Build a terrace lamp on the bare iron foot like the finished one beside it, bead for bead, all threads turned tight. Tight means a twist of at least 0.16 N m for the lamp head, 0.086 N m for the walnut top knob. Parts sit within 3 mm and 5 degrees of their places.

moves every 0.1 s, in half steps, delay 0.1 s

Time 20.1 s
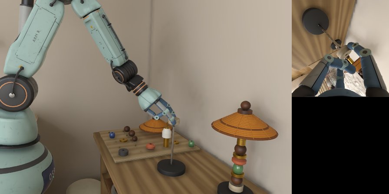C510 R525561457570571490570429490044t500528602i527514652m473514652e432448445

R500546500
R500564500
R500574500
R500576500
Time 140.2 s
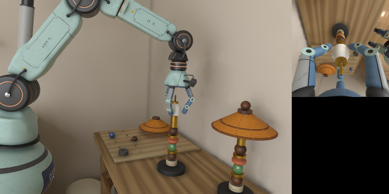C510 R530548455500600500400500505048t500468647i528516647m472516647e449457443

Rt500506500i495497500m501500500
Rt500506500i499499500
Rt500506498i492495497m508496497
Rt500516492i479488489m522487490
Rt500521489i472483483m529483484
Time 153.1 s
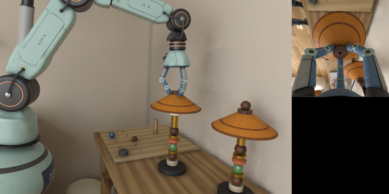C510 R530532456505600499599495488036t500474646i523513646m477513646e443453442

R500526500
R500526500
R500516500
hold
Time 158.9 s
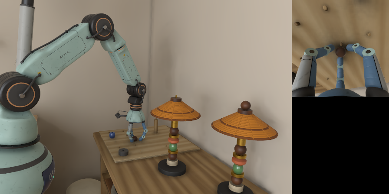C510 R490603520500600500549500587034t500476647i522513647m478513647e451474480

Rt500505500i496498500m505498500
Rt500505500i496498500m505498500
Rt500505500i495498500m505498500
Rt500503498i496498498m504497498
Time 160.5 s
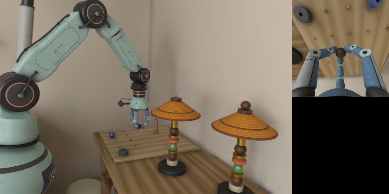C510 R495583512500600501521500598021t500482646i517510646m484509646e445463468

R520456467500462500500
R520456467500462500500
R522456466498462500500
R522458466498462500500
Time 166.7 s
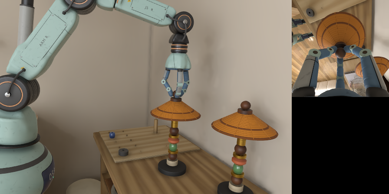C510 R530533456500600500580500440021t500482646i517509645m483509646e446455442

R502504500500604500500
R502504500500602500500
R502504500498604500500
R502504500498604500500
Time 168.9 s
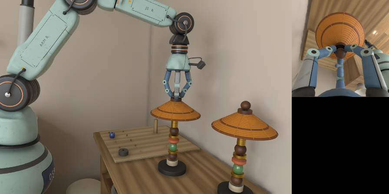C510 R530534456500600500407500464028t500478646i520510646m481511646e446455442

Rt500497500i501501500m498501500
R500500500500492500500i501502501m499501501
R500500500500456500500m499501501
R500500500500418500500
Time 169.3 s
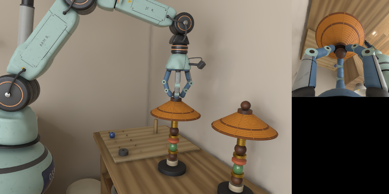C510 R530534456500600500413500451034t500475646i522512646m478512646e446455442

R500498502502402500500m499501500
R500498500502396500500t500499501
R502500500500398500500
R500500500500398500500
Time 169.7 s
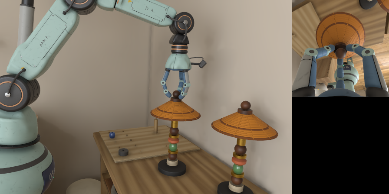C510 R530533456500600500471500404036t500474647i522513647m477513647e446455442

R500498500502396500500
R500498500502396500500
R500500500500398500500
R500500500500396500500
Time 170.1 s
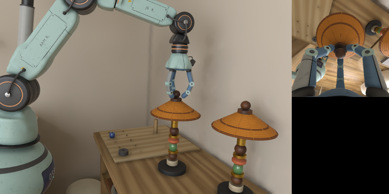C510 R530533456500600500538500407036t500474647i522513647m477513647e446455442

R500498500502396500500
R500498500502396500500
R500498500500398500500
R500500500500398500500
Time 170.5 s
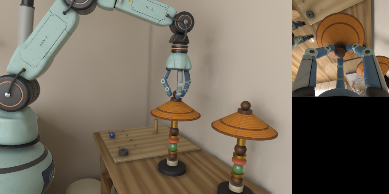C510 R530533456500600500592500462036t500474647i522513647m477513647e446455442

R500500500500398500500
R500500500500398500500
R500498500502396500500
R500498500502396500500
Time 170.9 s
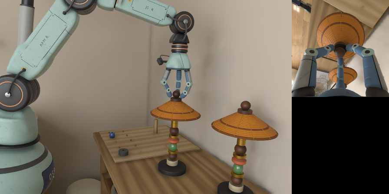C510 R530533456500600500589500546036t500474647i522513647m477513647e446455442

R500498500500396500500
R500500500500396500500
R500500500500398500500
R500498500500396500500
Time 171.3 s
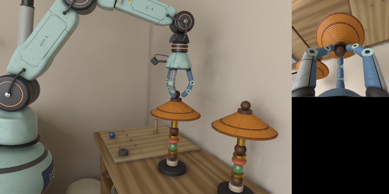C510 R530533456500600500530500595036t500474647i522513647m477513647e446455442

R500498500500398500500
R500500500502398500500
R500500500502398500500
R500498500500396500500
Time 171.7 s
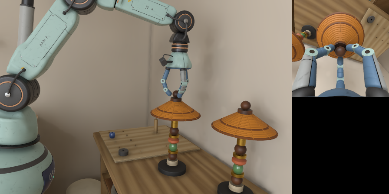C510 R530532456500600500454500589036t500474647i522513647m477513647e446455442

R500498500500396500500
R500500500500396500500
R500500500502398500500
R500498500502404500500
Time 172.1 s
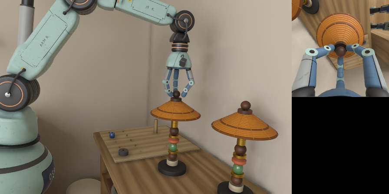C510 R530532456500600500405500531036t500474647i522513647m477513647e446455442

R500498500500440500500
R500500500500480500500
hold
hold
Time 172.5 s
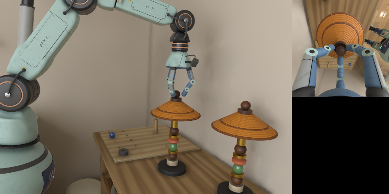C510 R530532456500600500400500504036t500474647i522513647m477513647e446455442

Rt500506500i495497500m504498500
hold
Rt500506500m504498500
Rt500506500i499500500m504497500
Rt500501499m504497500
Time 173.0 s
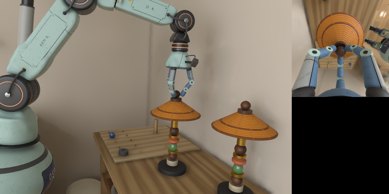C510 R530532456500600500400500505027t500480647i519511647m481511647e446455442

Rm504497500
Rt500506498i494496498m504498498
Rt500512495i486492493m511494494
R500500500500506500500t500515494i483490491m514492492
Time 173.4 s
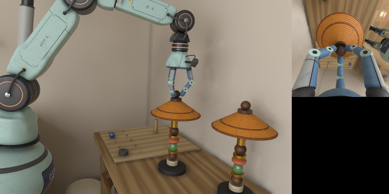C510 R530532456500600500400500505024t500481647i518511647m483510647e446455442

R500500500500542500500
R500500500498582500500
R500500500498600500500t500514494i483490491m514491492
R500500500500602500500t500515493i481489489m516490490
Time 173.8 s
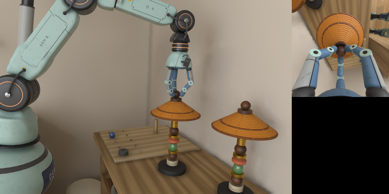C510 R530532456500600500415500553022t500482647i518510647m484510646e446455442

R500500500500602500500t500517492i479488488m518488489
R500500500498602500500
R500500500498602500500
R500500502500604500500
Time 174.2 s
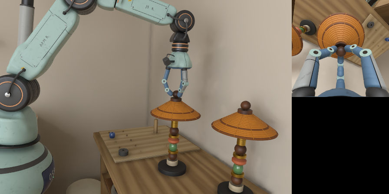C510 R530532455500600500478500598022t500482647i518510646m484510646e446455442

R500502502500602500500
R500502502500604500500
R500502502500604500500
R500502502500604500500
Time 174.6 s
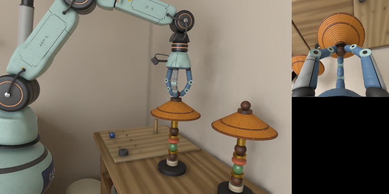C510 R530532455500600500553500585022t500482647i518510646m484509646e445455442

R500502502500602500500
R502502502500604500500
R502502502500602500500
R502502502500604500500
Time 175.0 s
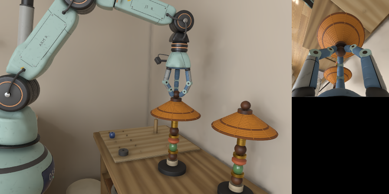C510 R530532455500600500595500532022t500482647i518510646m484509646e445455442

R502502502500602500500
R502502502500602500500
R502502502498604500500
R502502502498604500500
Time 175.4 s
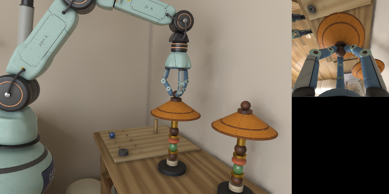C510 R530532456500600500590500457022t500482647i518510646m484509646e445455442

R502502500500604500500
R502502500500602500500
R502502500500602500500
R502502500498602500500
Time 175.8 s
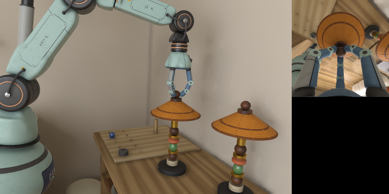C510 R530532456500600500523500403022t500482647i517510646m484509646e445455442

R502502500498602500500
R502504500500604500500
R502504500500604500500
R502502500498604500500
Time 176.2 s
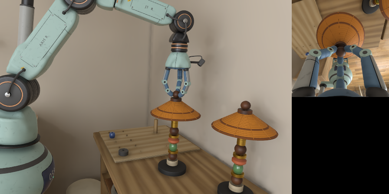C510 R530532456500600500448501415022t500482647i517510646m484509646e445455442

R502504500498602500500
R502504500500594500500
R500504500500558500500
R500504500500522502500
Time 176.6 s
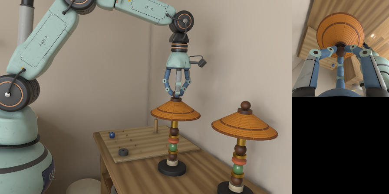C510 R530532456501600500407501462022t500482647i517510646m484509646e445455442

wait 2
Rt500513494i485490492m514491492
Rt500504498i495497498m505497498
Rt500499500i501501500m499501500
Rt500497500i502502500m497501500
Rt500495500i504502500m496502500
Rt500493500i505503500m494503500
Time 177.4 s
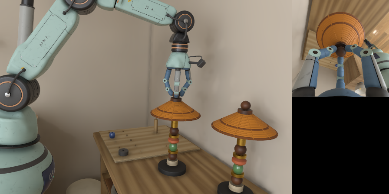C510 R530533456500600500407500464027t500479647i520512647m482511646e446455442

Rt500495500i503501500m496502500
Ri501500500
R500498500500492500500
R500498500500456500500
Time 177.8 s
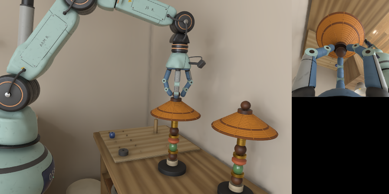C510 R530533456500600500407500464037t500474647i523513647m478513646e446455442

R500500500500418500500
R500500500500400500500
R500500500502398500500
R500500500502398500500
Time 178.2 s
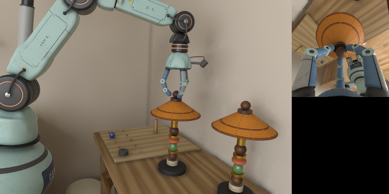C510 R530533456500600500437499423036t500474647i523513647m477513646e446455442

R500500498502398500500
R500500500502396500500
R500500500502396500500
R500500500500396500500
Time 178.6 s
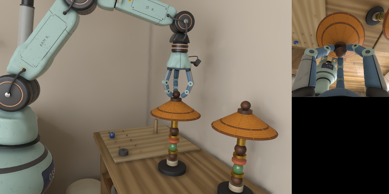C510 R530533456500600500518500402036t500474647i523513647m477513646e446455442

R500500500500396498500
R500500500502398500500
R500500500502396500500
R500500500500396500500
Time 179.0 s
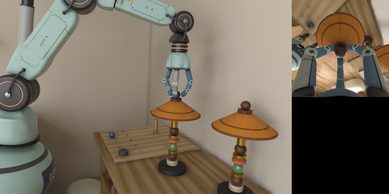C510 R530533456500600500582500443036t500474647i523513647m477513646e446455442

R500500500500396500500
R500500500500398500500
R500500500502398500500
R500500500502398500500
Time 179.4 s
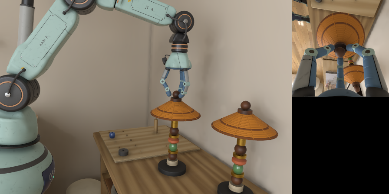C510 R530533456500600500598500519036t500474647i523513647m477513646e445455442

R500500500500398500500
R500500500500398500500
R500500500500398500500
R500500500500396500500
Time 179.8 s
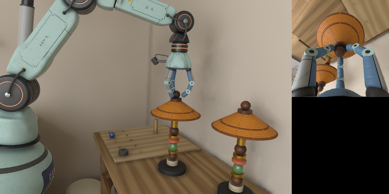C510 R530533456500600500557500582036t500474647i523513647m477513646e446455442

R500498500500396500500
R500500500500396500500
R500500500502396500500
R500500500502398500500
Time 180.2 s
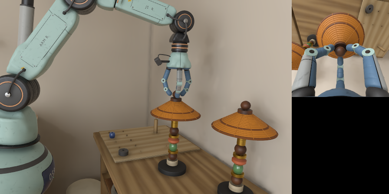C510 R530532456500600500491500600036t500474647i523513647m477513646e446455442

R500500500500398500500
R500500500500396500500
R500500500500398500500
R500500500502398500500
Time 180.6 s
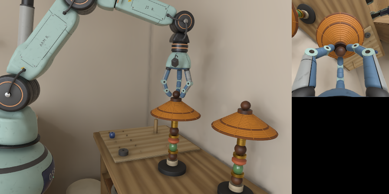C510 R530532456500600500418500557036t500474647i523513647m477513646e446455442

R500500500502404500500
R500500500500438500500
hold
hold
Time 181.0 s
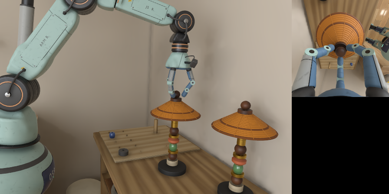C510 R530532456500600500400500504036t500474647i523513647m477513646e446455442

hold
Rt500505500i495498500m503498501
hold
Rt500505500i495498500m504498500
Rt500505500i495497500m505497500
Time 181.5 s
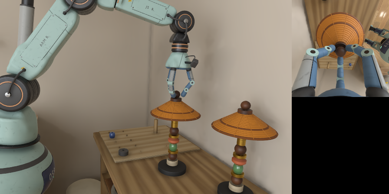C510 R530532456500600500400500505031t500477647i520512647m479512647e446455442

Rt500505500i500499500m505497500
Rt500501500m505497500
Rt500505498i494496497m505497498
R500500500t500510495i485491493m511494493
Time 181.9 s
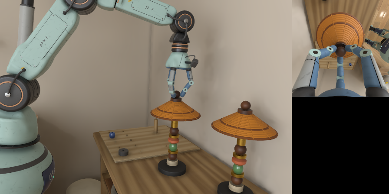C510 R530532456500600500400500505026t500480648i519511647m482510648e446455442

Rt500513493i482490491m514492491
Rt500513494
R500498500500522500500t500512495i484491492
R500498500500564500500
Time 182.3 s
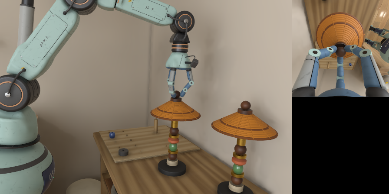C510 R530532456500600500400500507023t500481646i518511647m483510646e446455442

R500500500500594498500m513492493
R500500500500602500500t500512494i483490491m514491492
R500498500500602500500t500514494i481489490m516490491
R500500502498602500500t500516492i479489488m518489489
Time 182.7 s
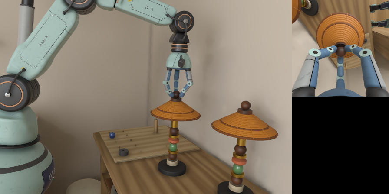C510 R530533456500600500427500569023t500481646i518510647m484510646e446455442

R500500502498604500500i478488487m519489489
R500500500500602500500m518489489
R500498500500602500500i478489488
R502498502500604500500
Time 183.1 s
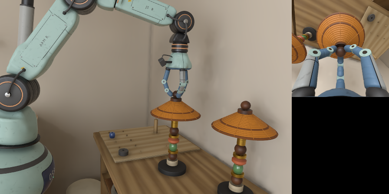C510 R530533456500600500487500599022t500481646i518510646m484510646e446455442

R502500502500604500500
R500500502500604500500
R500500500500602500500
R502500500498604500500
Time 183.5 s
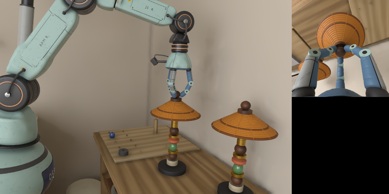C510 R530533456500600500560500580022t500481647i517509646m484509646e446455442

R502500502498602500500
R502500502500602500500
R502500500500604500500
R502500500500604500500
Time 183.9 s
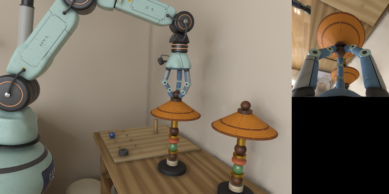C510 R530533456500600500599500514022t500481647i517509646m484509646e446455442

R502500500500602500500
R502500500500602500500
R502500500498604500500
R502500500498602500500
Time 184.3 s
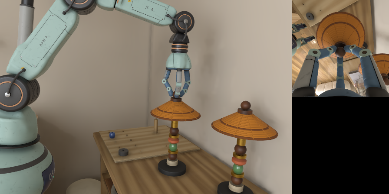C510 R530533456500600500573500432022t500481647i517509646m484509646e446455442

R502500500500602500500
R500500500500604500500
R500500500498604500500
R502500500498602500500
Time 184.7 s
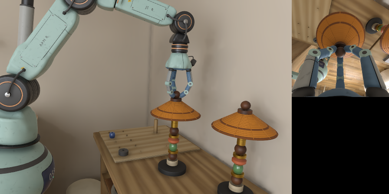C510 R530533456500600500504500400022t500481646i517510646m483509646e446455442

R502500500498602500500
R500500500500604500500
R500500500500604500500
R500500500498604500500
